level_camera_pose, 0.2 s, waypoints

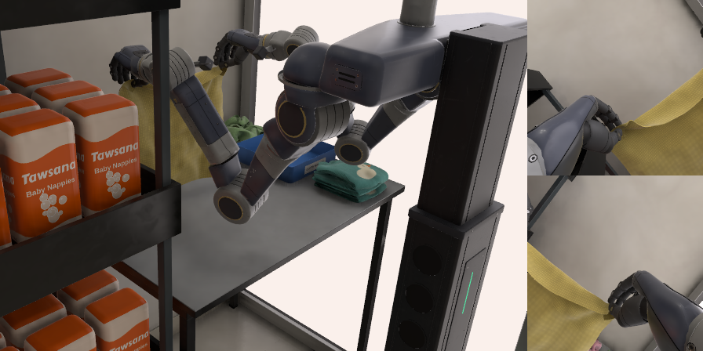R -84 413 1493, -53 77 36, -64 -64 43, 0, tips 16 45 122, 22 56 125, 4 54 124, -12 52 122, -28 54 109. L -271 414 1305, -37 77 52, 45 63 -63, 0, tips 16 -43 122, 22 -58 125, 4 -58 124, -12 -54 122, -27 -55 110. Base. Camera 1560, 2 44 90, 100 -6 0
R479603623447577536436436543000t500500500i500500500m500500500r500500500l500500500 L432603576463577552545563437000t500500500i500500500m500500500r500500500l500500500 B500500500

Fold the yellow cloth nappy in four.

R479602624447576537437436543000t501511495i499490496m500498499 L432602577463576553544564438000t501488495i499509497m500503499
